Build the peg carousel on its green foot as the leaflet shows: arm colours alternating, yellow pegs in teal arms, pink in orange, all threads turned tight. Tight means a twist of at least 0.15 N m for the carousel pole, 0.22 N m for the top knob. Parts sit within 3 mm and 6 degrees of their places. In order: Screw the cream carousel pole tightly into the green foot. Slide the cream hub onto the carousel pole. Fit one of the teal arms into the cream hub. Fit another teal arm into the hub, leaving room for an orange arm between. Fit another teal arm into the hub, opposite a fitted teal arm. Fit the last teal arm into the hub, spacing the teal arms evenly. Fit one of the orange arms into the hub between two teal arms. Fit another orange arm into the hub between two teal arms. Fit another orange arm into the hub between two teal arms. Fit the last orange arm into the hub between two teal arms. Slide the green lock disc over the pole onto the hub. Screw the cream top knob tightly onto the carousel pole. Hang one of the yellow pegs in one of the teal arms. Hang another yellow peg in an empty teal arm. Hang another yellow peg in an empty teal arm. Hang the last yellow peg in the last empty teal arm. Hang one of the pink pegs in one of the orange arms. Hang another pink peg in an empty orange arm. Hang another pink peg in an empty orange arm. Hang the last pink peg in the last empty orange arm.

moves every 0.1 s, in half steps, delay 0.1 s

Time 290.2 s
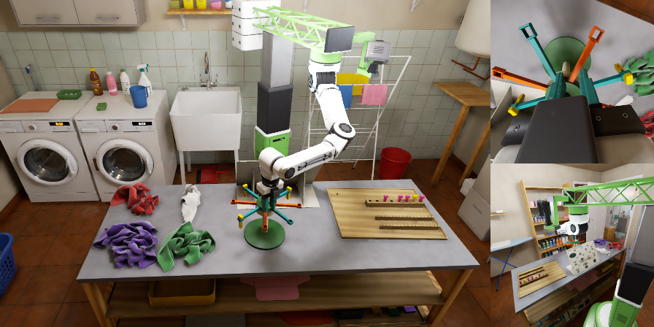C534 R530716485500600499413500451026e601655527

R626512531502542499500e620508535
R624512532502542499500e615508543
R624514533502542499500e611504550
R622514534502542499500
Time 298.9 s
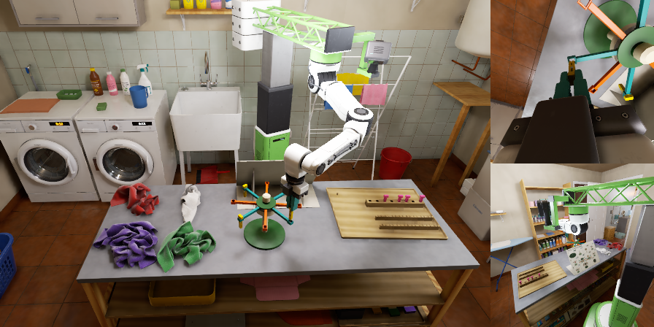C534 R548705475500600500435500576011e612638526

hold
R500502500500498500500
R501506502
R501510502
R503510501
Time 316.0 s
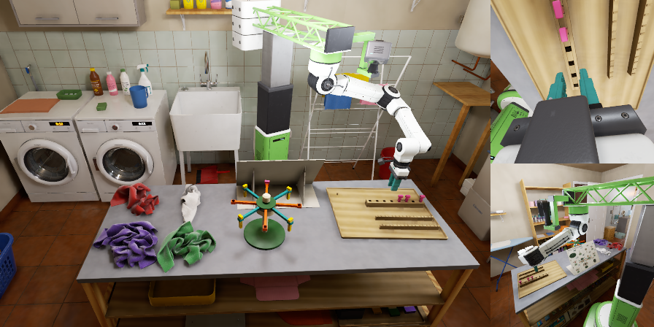C534 R684740552499600500500500400026e681654630

R558532504
R530528503
R511516501
R502506499
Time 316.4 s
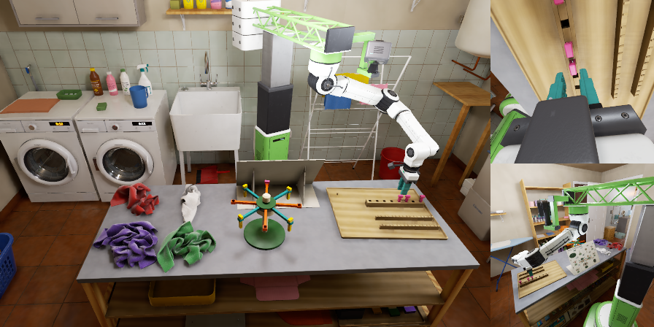C534 R696747553500600500500500400026e680658628

hold
hold
R497516499
R497532499
R497532499
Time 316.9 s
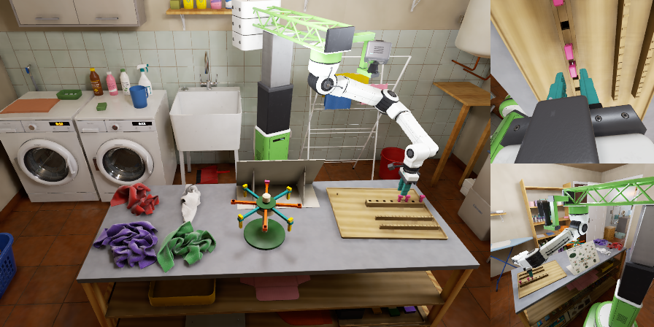C534 R696748553500600500500500400026e680659628

R499522498500500500474
R499512498
R500506500
hold
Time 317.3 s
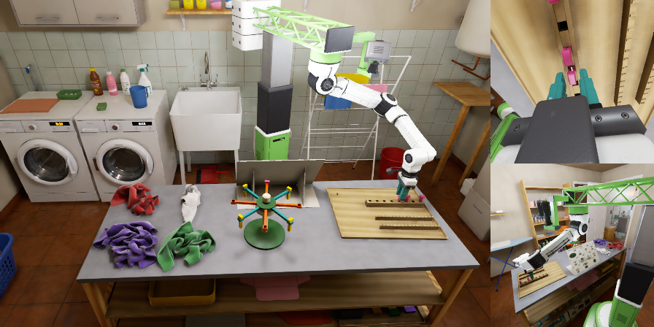C534 R696754553500600500500500400026e679662627

hold
hold
hold
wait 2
R500480500e507482502
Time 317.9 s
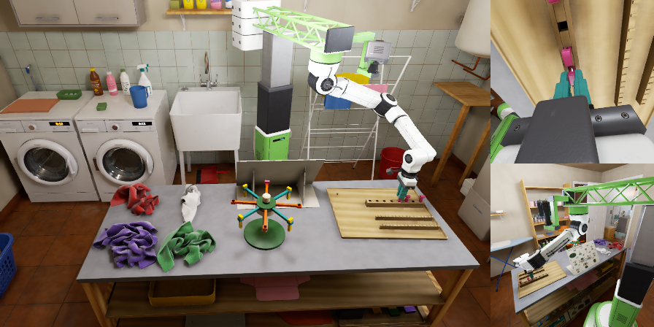C534 R696754553500600500500500400011e679663627

R500460500
R500448500
R497448499
R489452499
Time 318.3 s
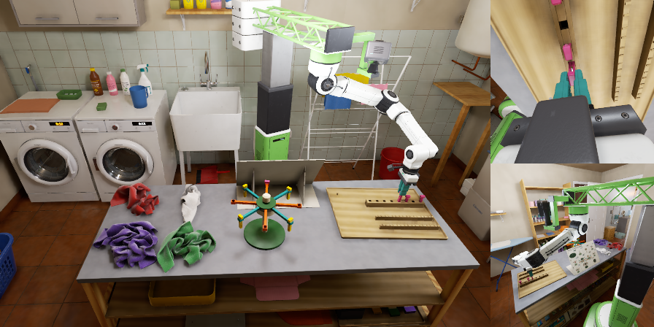C534 R696749553500600500500500400011e680658628

R475458495
R448462487500504500500e506476500
R418462480500510500500e508476491
R395462475500518500500e508480479
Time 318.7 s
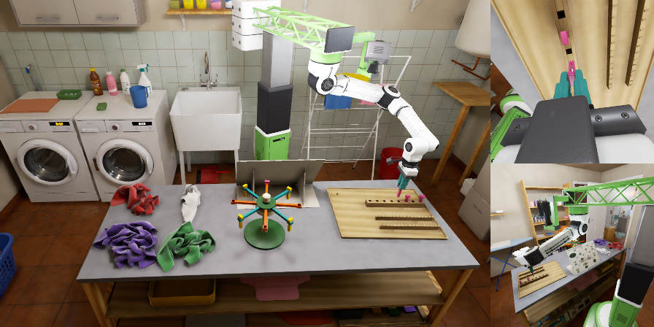C534 R690738551500600500499500400011e681653629

R384464472501524502500e507486468
R379466472501528502500e507488456
R378466472500530500500e506490446
R377466470500532500500e504492436
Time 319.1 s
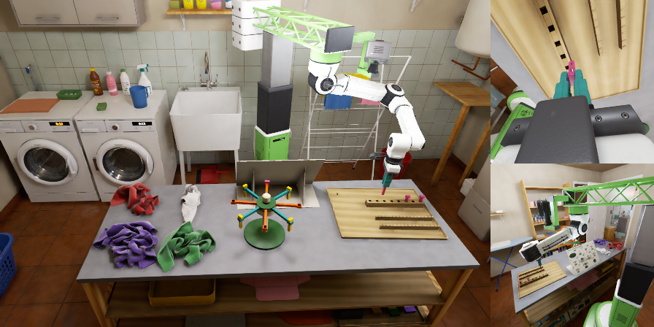C534 R669731546500600500485500401011e683649623

R377466470501532502500e501494426
R378468472501532502500e495496413
R378468472500532500500e490496402
R378466472500532500500
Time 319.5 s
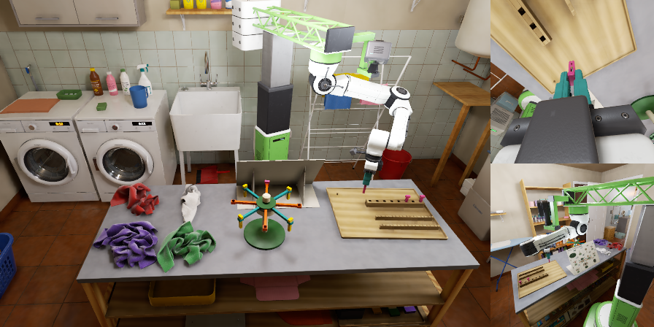C534 R639723539500600500459500409011e683648607

R378466472500532500500
R378468472500532500500e462498382
R377468470501532502500e453494379
R377466470501532502500e440494379
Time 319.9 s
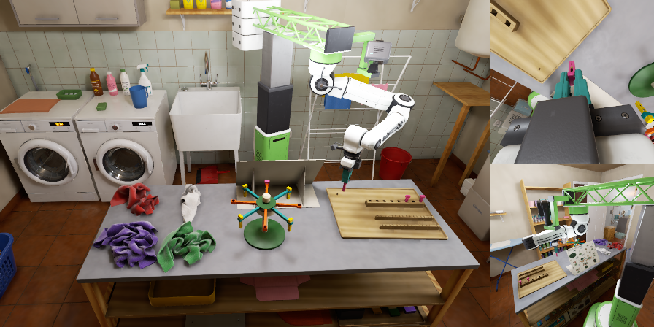C534 R613716533501600500439500421011e677647583

R379468472500532500500e428496382
R379468472500532500500e420490387
R378468472500532500500e411486392
R377468470500532500500e403488401
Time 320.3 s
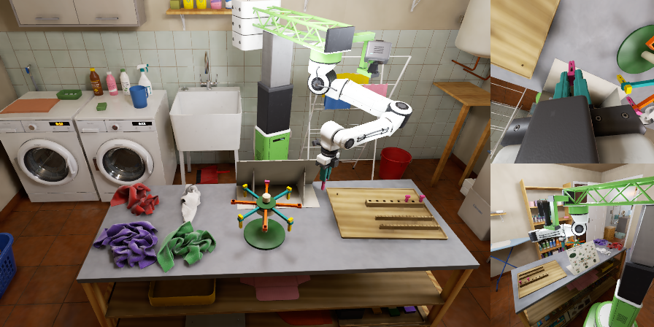C534 R586709527500600500422500438011e663646557

R379468472501530502500e398486413
R386474474499528503500
R396480477498528501500
R402488477498526501500
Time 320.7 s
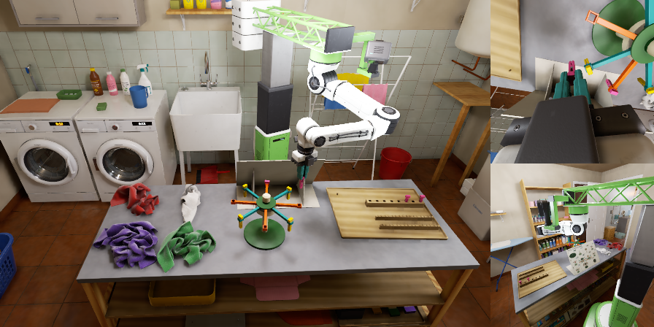C534 R560702521500600500410500457011e641643538

R402496477500524500500e411490457
R391500476500526500500
R379500472498530501500
R375500471499532503500e380494474
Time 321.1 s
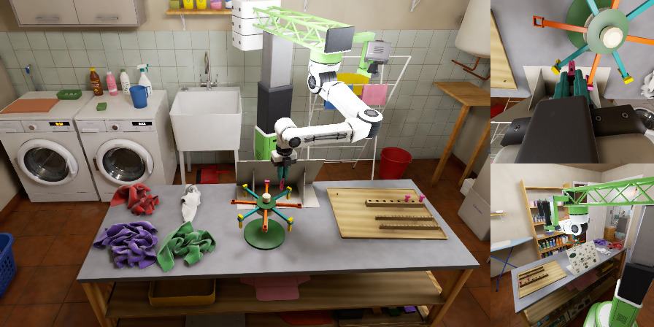C534 R538701516501600501403501476011e619641528

R375500471499532503500
R375502471498528501500
R377504470498524501500
R388508473498516501500e384498510
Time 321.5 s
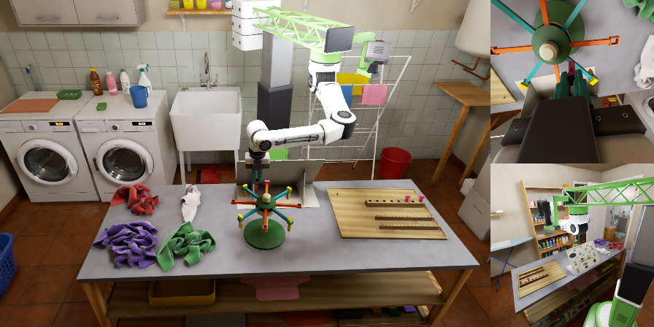C534 R511701509500600500400500499011e592640524

R409512479498508501500e404494514
R441518485498504501500
R470522491
R490514495
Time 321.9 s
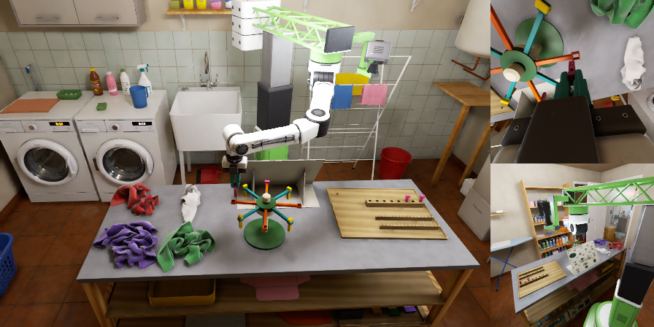C534 R491704505501600500400501507011e570640526

hold
hold
R502500499
hold
hold
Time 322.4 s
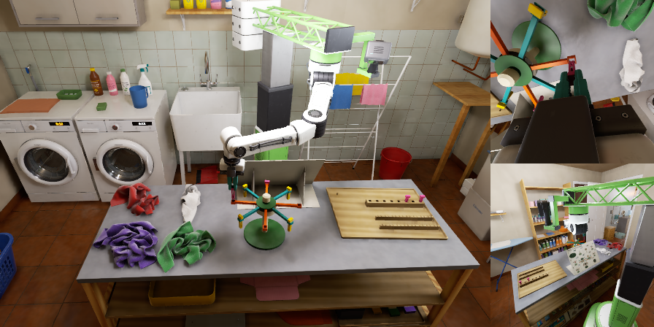C534 R490705504500600500400500507011e569641527

R502500499
hold
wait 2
R501502502
R499506503
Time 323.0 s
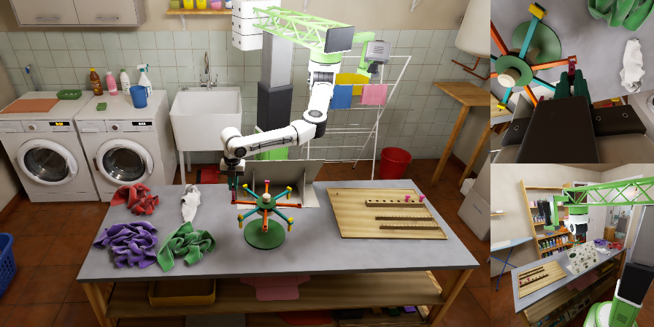C534 R490706504500600500400500507011e569641527

R499508503500498500500
R499508503
R500510500
R500510500
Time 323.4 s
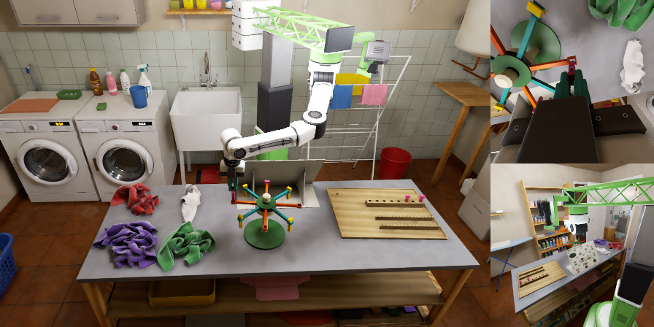C534 R490707505500600500400500506011e569642527

R500510500
R500510500
R500510500
R501510502
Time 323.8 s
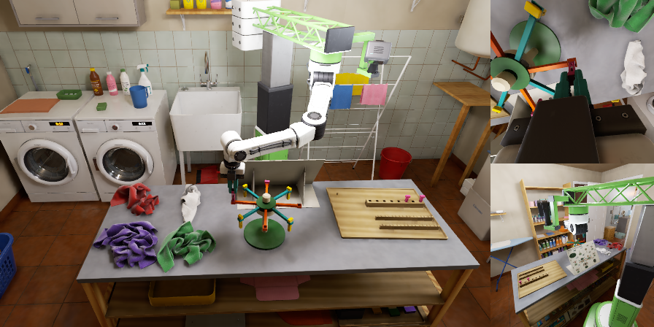C534 R490710504500600500400500506011e569643527

R501506502
R500502500
hold
hold
R500514500
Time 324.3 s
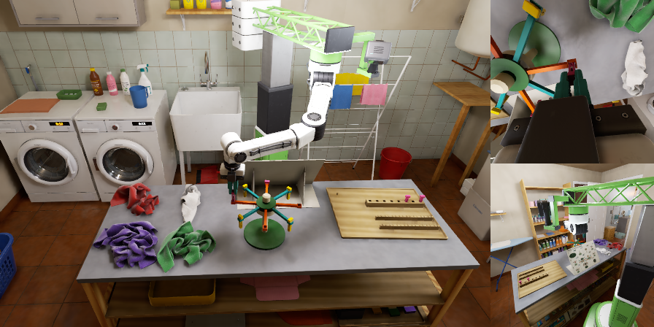C534 R490711504500600500400500506011e569644527

R500528500
R501536502
R501538502
R500532500
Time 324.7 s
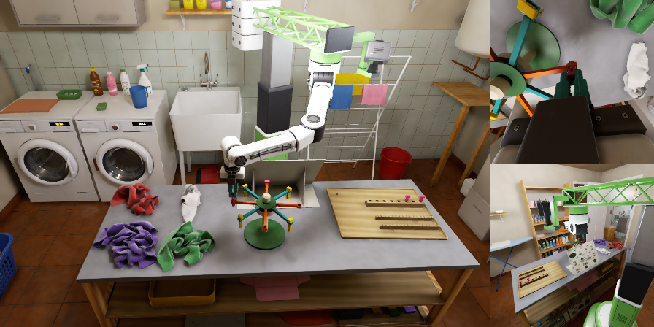C534 R490716505500600500400500506011e568647528

R500524500500500500515
R500514500
R500508500
hold
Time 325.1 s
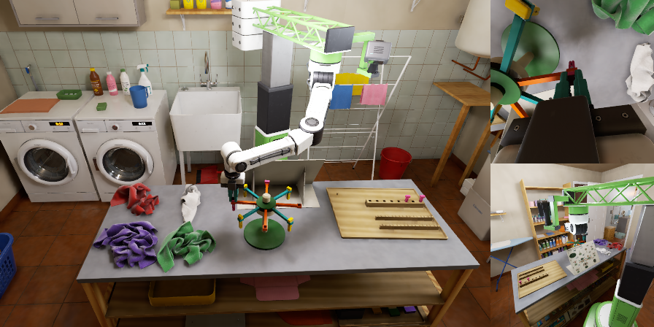C534 R490722505500600500400500506011e568650529

hold
hold
hold
hold
R500480500e501484496
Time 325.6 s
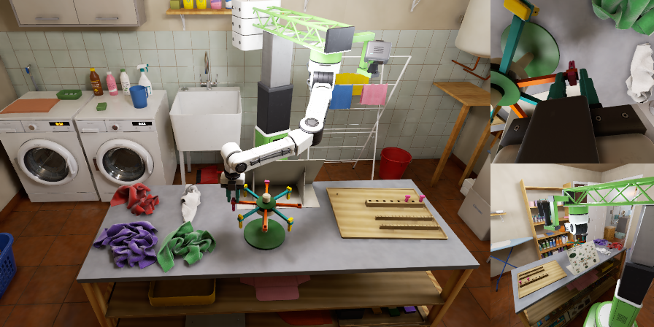C534 R490722504500600500400500506026e568651529

R503462501e506474492
R516454503e524474488
R535460510500498500500e544482486
R568464514500494500500e581486482
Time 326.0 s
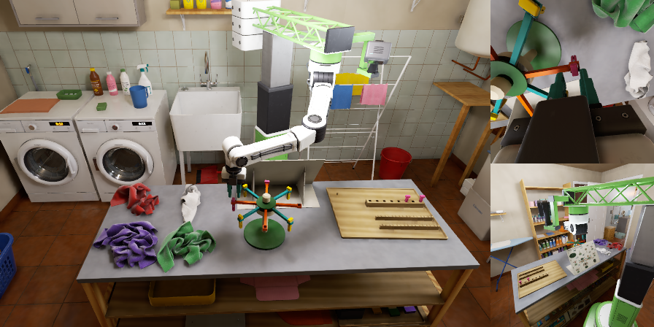C534 R492715505500600500400500506026e570647528

R597470521500488500500e606490483
R615476526502482499500e623496490
R623484530502476499500e626500499
R627496528502472499500e631504510
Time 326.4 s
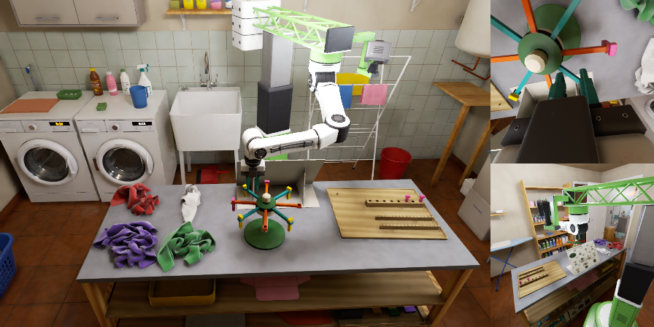C534 R510709509500600499400500498026e591644524

R627504528502470499500e628504520
R627514528502468499500e626512531
R625518529502468499500e625516542
R625522529502468499500e617518550
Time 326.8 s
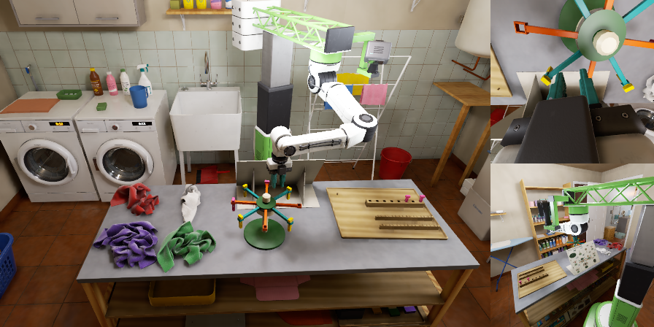C534 R540710516500600500404499473026e619646528

R625524529502470499500e616512559
R625526529500470500500e613512571
R625524529499470498500e607510579
R625524529501470497500e602508587
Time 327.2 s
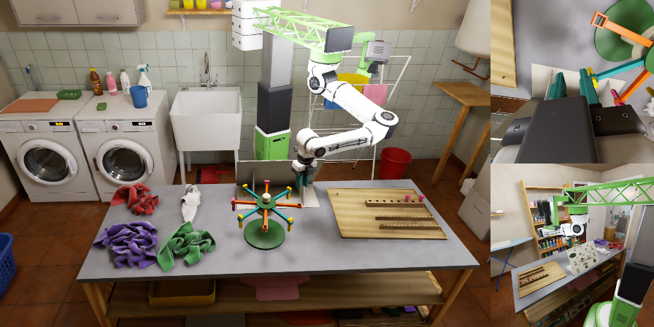C534 R567716522499600499412499452026e644649541

R624524527502468499500e596502595
R622524528502468499500
R623522530500470500500
R623524530500470500500e570496614
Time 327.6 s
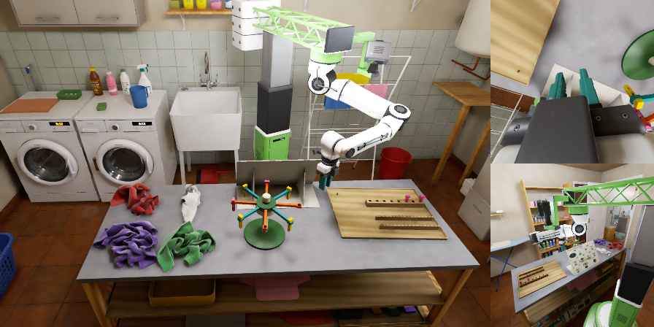C534 R594721528500600500426500433026e665650562

R622524528500470500500
R624524527501470497500
R624524527501470497500e536496606
R624522527500470500500e530490606
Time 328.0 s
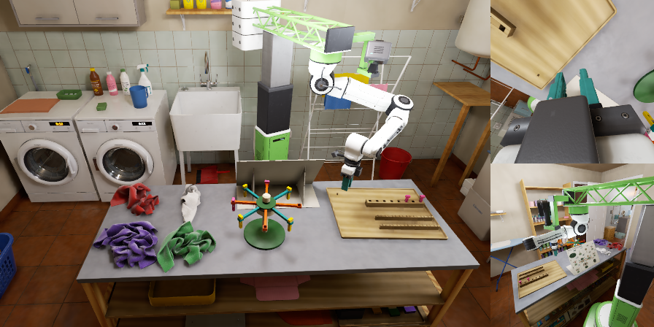C534 R621726534500600500443500418026e678650587

R622522528500470500500e522492600
R623524530500470500500e512496591
R622524528500470500500e505502582
R625524529500468500500e502500571
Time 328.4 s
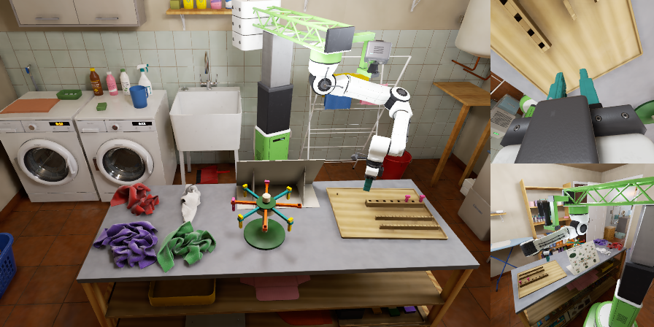C534 R648732540499600500463500407026e683648609

R622524528499468498500
R622524528499470498500
R622524528500472500500
R622524528500474500500e496508527
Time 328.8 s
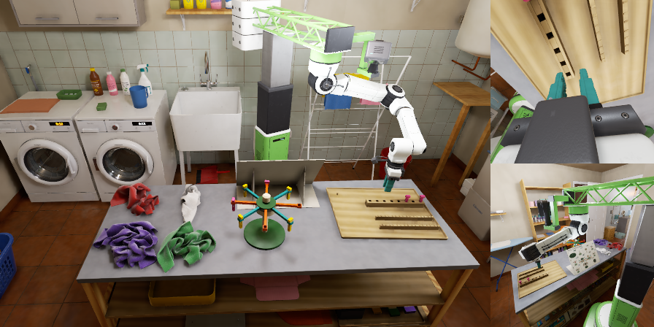C534 R675737546500600500485500401026e683650623

R621524528499478498500e498504513
R607526524499486498500
R586530520499492498500
R554530512
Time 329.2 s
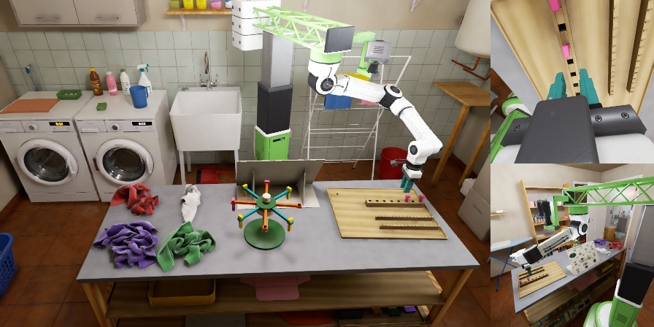C534 R699743552499600500499500400026e682652627

R527526504
R508514499
R502504499
hold
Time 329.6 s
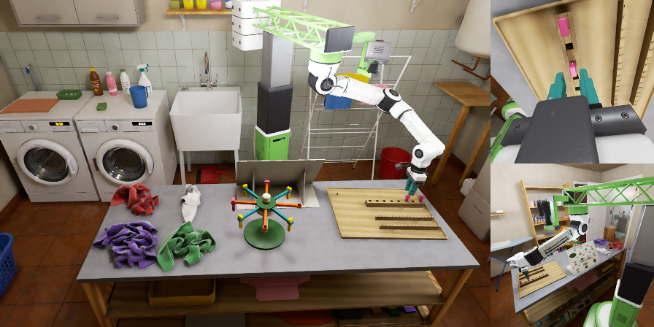C534 R705747553500600500500500400026e681656625

hold
hold
hold
R498498501
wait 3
R497516499
R499532498
